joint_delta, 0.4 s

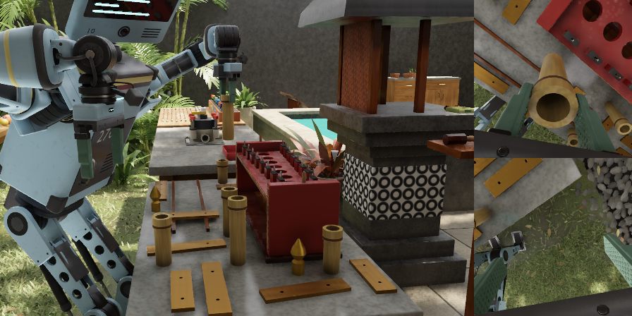R joints 52 108 -17 114 108 -92 17, 351 -507 303, 0 0 -100, 0 -100 0, 110. L joints 152 53 -100 115 117 -97 -71, 417 244 365, 0 -1 -100, 74 -68 1, 46. Torso joints 402. Base. Camera 797 -1300 506, -22 95 -22, 98 22 -1

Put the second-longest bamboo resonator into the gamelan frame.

R500500499500500500500500 L469382492270475478307490 B500500500
